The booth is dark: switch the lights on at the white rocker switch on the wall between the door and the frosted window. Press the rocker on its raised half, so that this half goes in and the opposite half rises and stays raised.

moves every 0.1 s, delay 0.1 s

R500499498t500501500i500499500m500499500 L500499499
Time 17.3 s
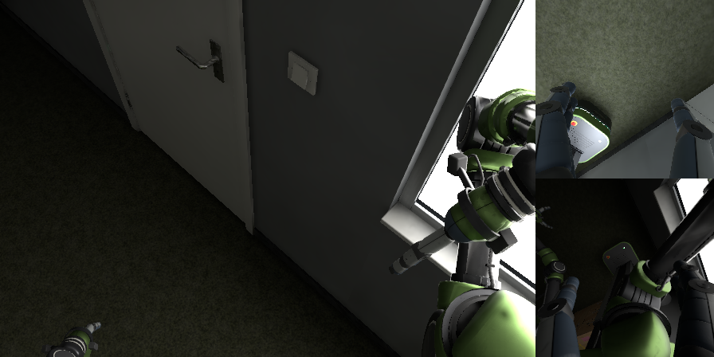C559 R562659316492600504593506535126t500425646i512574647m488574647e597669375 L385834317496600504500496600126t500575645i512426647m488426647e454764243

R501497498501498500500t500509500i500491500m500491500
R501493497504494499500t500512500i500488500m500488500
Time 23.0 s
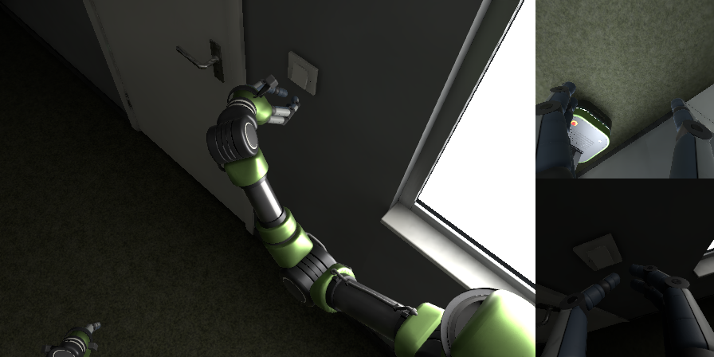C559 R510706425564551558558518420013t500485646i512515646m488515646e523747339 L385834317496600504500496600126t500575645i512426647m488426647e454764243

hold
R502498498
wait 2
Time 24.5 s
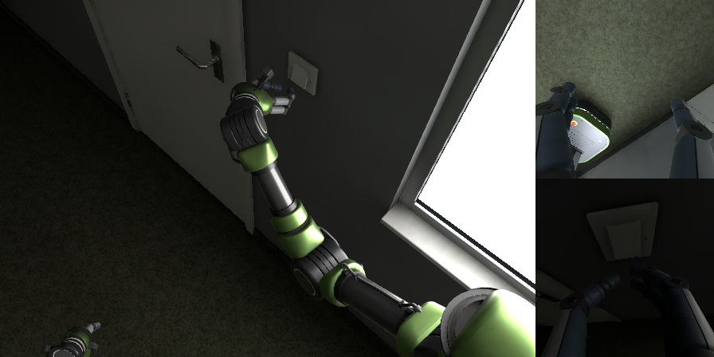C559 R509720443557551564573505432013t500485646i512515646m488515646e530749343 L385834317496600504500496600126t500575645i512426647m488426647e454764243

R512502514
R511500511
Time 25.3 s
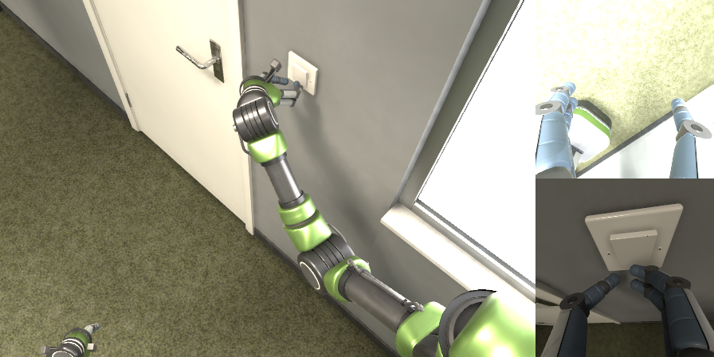C559 R512722449556551565574504433013t500485646i512515646m488515646e533749346 L385834316496600504500496600126t500575645i512426647m488426647e454764243

hold
Ri500499502
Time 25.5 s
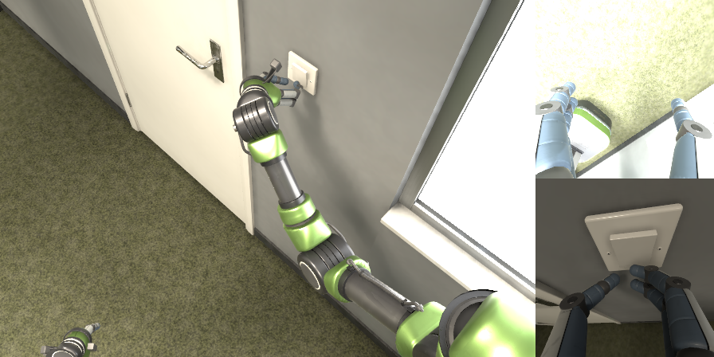C559 R513722449556551565574504433013t500485646i512515646m488515646e533749346 L385834317496600504500496600126t500575645i512426647m488426647e454764243

R507498504t500495500i500504502m500505500
R499496494t500487500i500515502m500513500 L501499499
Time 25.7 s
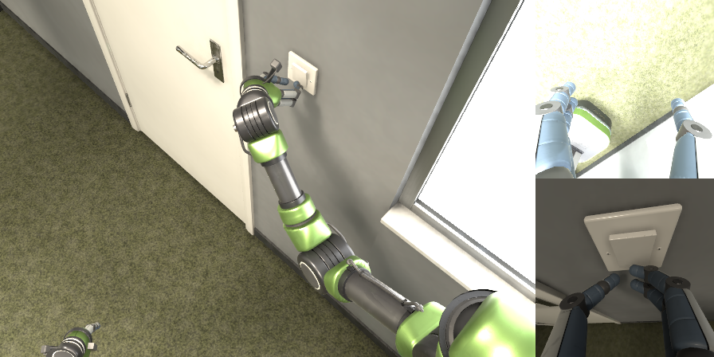C559 R513722449556551565574504433013t500484646i512515646m488515646e533749346 L385834317496600504501496600126t500575645i512426647m488426647e454764243

R491492482t500479500i500525502m500521500
R484483465501502501500t500475500i500534501m500525500
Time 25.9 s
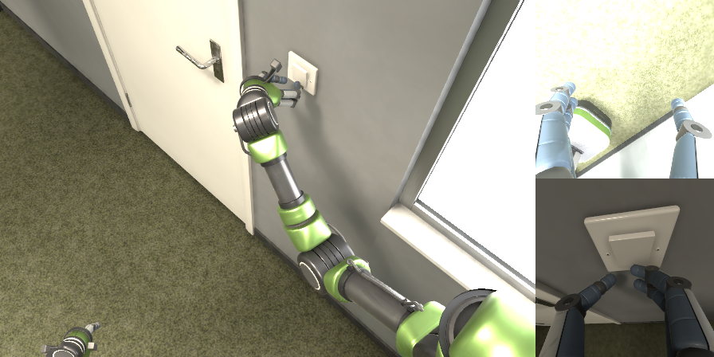C559 R513721448556551565574504433028t500476646i512521647m488522647e533749346 L385834317496600504501496600126t500575645i512426647m488426647e454764243

R481474453503505503500t500473500i500531499m500527500 L501499499
R482465448504508503500t500473500i500526499m500527500 L500499498
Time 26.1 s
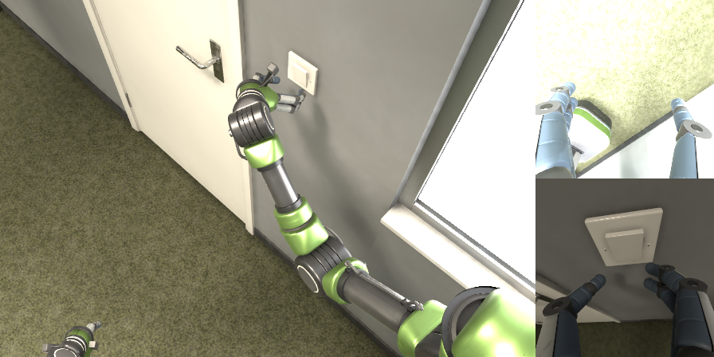C559 R510718442557551565573505432062t500460646i512542648m488538647e531749344 L385834317495600504501496600126t500575645i512426647m488426647e454764243

R487461448504508504500t500473499i500521499m500528499 L500499498
R493459450503508504500t500478499i500520499m500520500 L500499498
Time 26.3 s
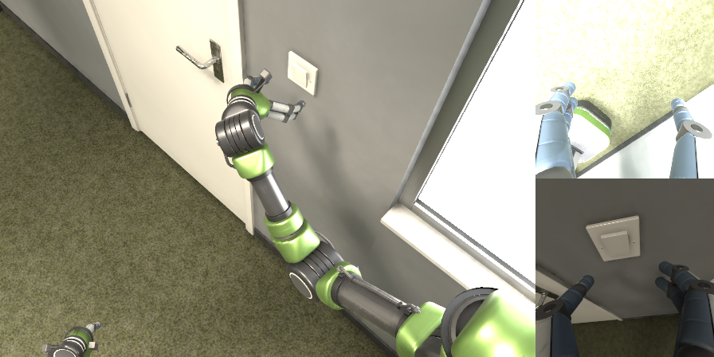C559 R506712432559551563570509429096t500443646i512558647m488555647e527749341 L385834317496600504500496600126t500575645i512426647m488426647e454764243

R497459453503508504500
R499462459503508503500t500494500m500507500
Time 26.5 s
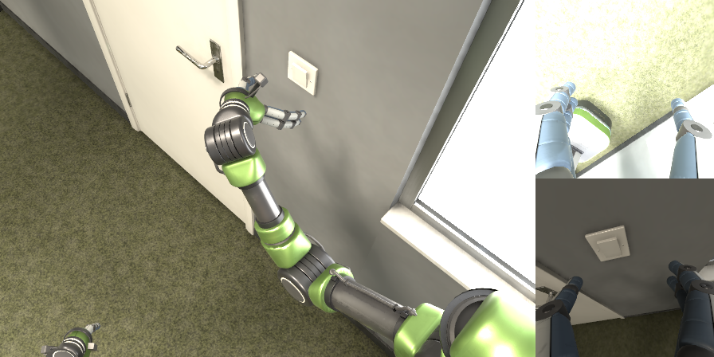C559 R505705423560551562566512426124t500428646i512571647m488569647e522747339 L385834317496600504500496600126t500575645i512426647m488426647e454765243

R499467464503508503500t500498500i500501500
R499475472502506502500
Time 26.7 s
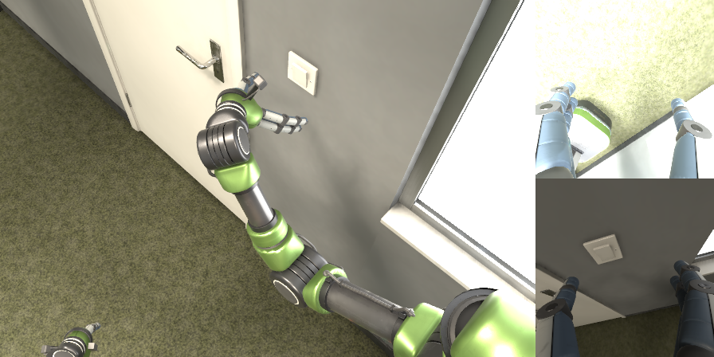C559 R504698416562551560562515423126t500425645i512574646m488573647e518744337 L385834317496600504500496600126t500575645i512426647m488426647e454764243

R498483479502505501500
R499491488
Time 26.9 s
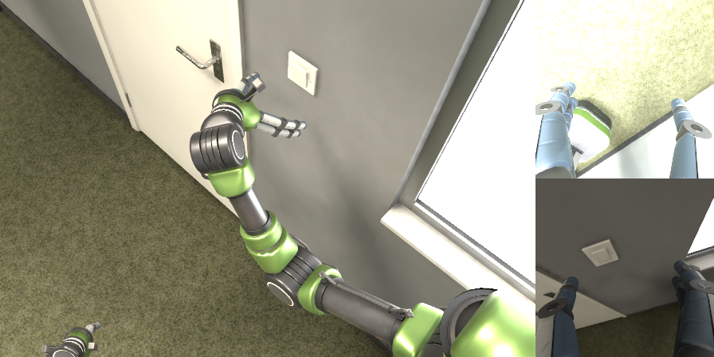C559 R504694411563551558559517421126t500425646i512574646m488574647e515742336 L385834317496600504500496600126t500575645i512426647m488426647e454764243

R500496495
hold
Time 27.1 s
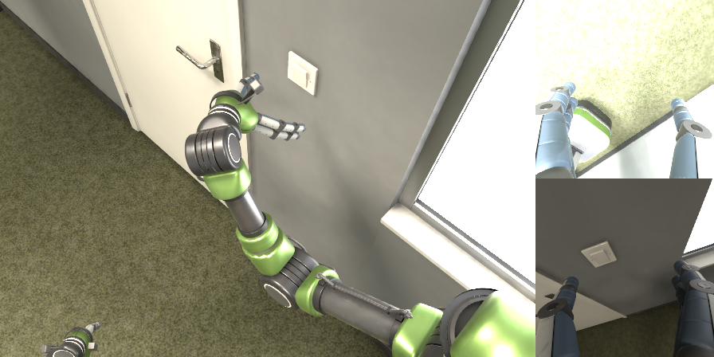C559 R504692409564551558558518420126t500425646i512574646m488574647e513741335 L385834317496600504500496600126t500575645i512426647m488426647e454764243

hold
hold
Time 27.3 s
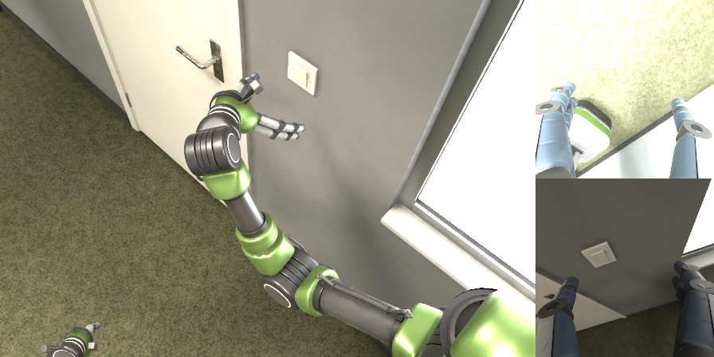C559 R504692409564550558558518420126t500425646i512574646m488574647e513741335 L385834317496600504500496600126t500575645i512426647m488426647e454764243

hold
hold
